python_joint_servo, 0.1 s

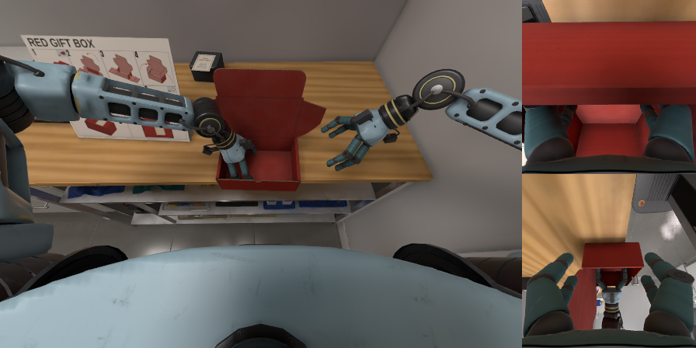R joints 92 80 -97 120 -63 63 34, 400 -202 962, 2 58 -81, -100 4 1, 95, tips 19 -56 131, 19 56 131, -19 56 131, -19 -56 131. L joints 105 33 -125 113 -78 42 66, 401 40 863, -2 -35 -94, 100 -5 0, 95, tips 19 56 131, 19 -56 131, -19 -56 131, -19 56 131. Torso joints 678. Base. Head 0 63. Camera 112 -2 1359, 46 0 -89, -1 -100 0
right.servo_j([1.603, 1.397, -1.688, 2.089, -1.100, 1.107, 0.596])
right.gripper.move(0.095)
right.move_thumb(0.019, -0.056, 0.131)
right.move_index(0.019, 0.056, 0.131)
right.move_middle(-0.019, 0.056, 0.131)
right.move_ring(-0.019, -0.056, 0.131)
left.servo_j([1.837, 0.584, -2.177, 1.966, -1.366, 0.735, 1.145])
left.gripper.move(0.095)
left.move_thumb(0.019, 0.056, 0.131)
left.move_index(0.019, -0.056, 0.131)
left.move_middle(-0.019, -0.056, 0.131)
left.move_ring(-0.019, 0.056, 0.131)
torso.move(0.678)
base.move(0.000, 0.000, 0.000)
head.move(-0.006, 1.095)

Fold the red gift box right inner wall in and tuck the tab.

right.servo_j([1.572, 1.297, -1.672, 1.916, -0.996, 1.091, 0.483])
right.gripper.move(0.096)
right.move_ring(-0.019, -0.056, 0.132)
left.servo_j([1.812, 0.582, -2.184, 1.952, -1.372, 0.714, 1.132])
left.gripper.move(0.081)
left.move_thumb(0.019, 0.051, 0.133)
left.move_index(0.019, -0.047, 0.133)
left.move_ring(-0.019, 0.055, 0.131)
head.move(-0.005, 1.093)
